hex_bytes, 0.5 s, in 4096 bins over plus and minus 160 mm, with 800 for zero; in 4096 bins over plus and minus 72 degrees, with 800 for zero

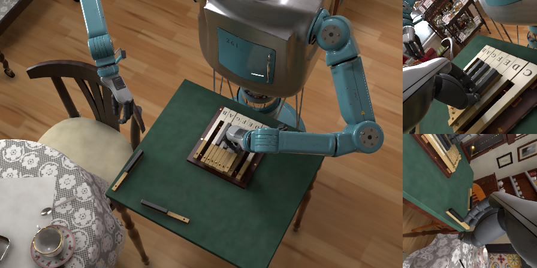R -318 1484 903, -23 91 -34, 66 -11 -74, 22, tips 15 28 124, 21 65 125, 4 65 125. L 52 1542 814, 1 100 5, 79 3 -62, 7, tips 16 -36 124, 21 -60 125, 3 -57 125. Base. Camera 2406, -4 87 49, 100 4 0

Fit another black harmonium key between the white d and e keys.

800800800800800800C498008008008008008008008008008078028727FB7E1802FFF800800800800800800800800800800800800
